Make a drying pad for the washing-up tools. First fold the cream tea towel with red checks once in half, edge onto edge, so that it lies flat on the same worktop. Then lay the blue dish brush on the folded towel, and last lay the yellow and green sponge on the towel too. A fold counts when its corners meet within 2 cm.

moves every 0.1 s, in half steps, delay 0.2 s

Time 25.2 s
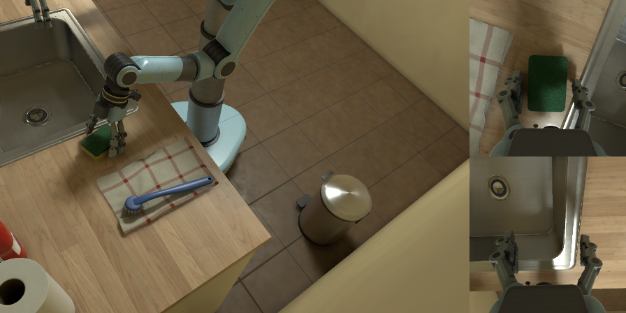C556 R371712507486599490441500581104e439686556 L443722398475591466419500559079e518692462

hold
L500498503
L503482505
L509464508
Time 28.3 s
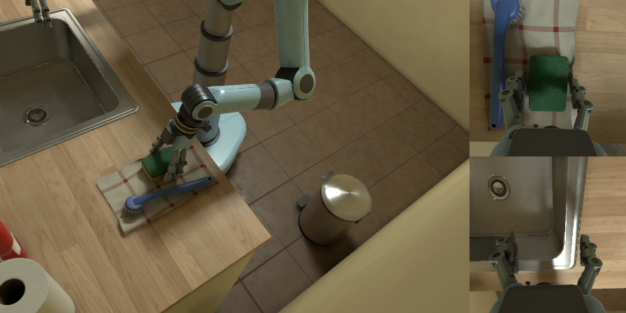C556 R371712507486599490441500581104e439686556 L485721383466591475441500581078e572682438

L508416491499498501500
L514408478497496503500
L523416453495492503500
L532432429493490505500
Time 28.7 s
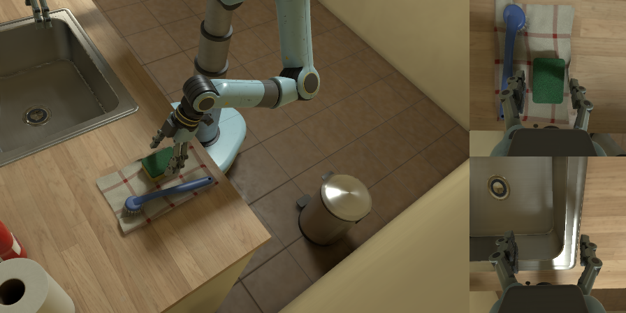C556 R371712507486599490441500581104e439686556 L486711383466590475440500580078e574677433

L538444416490488505500
L539446412489488506500
L538448413488488508500
L537450415488488508500
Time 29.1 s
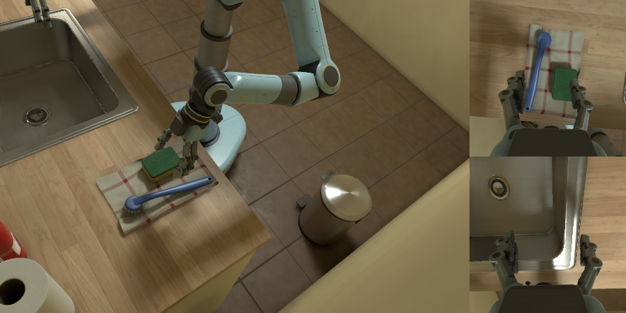C556 R371712507486599490441500581104e439686556 L492696370465588468435502576078e582662422

L533456425489490506500
L528464439492492506500
L515480465495494503500
hold
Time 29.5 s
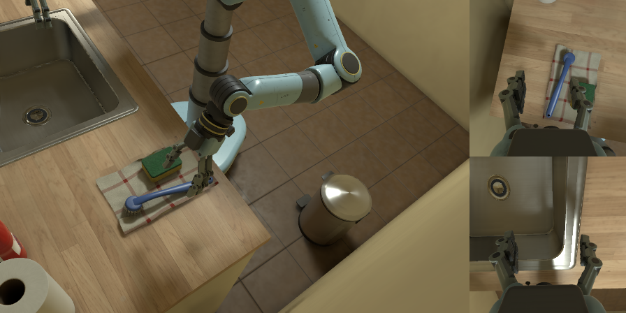C556 R371712507486599490441500581104e439686556 L499686352464583458429504570078e587648417

L500500500
hold
hold
hold
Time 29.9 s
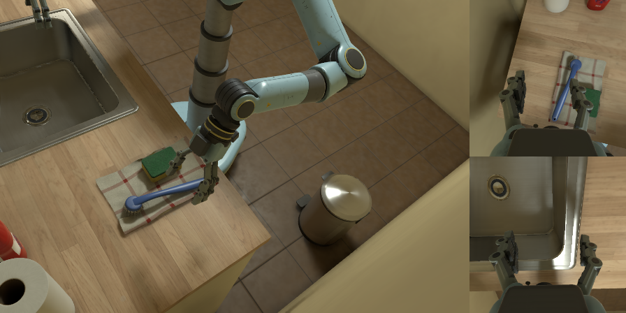C556 R371712507486599490441500581104e439686556 L501683348464582456427505568078e588646416

hold
hold
hold
hold
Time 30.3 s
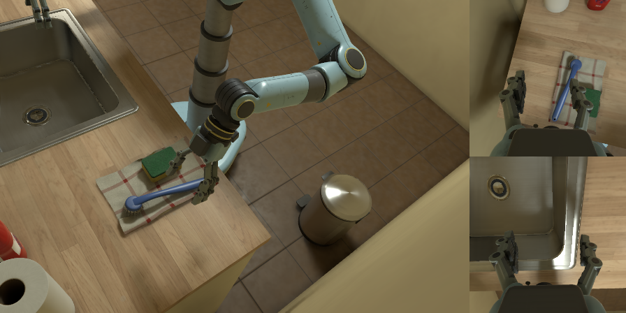C556 R371712507486599490441500581104e439686556 L501684348464582455427505568078e588646416

hold
hold
hold
hold
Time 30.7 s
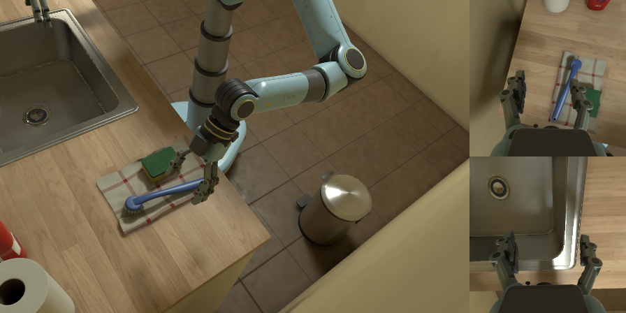C556 R371712507486599490441500581104e439686556 L501684348464582455427505568078e588646416

done
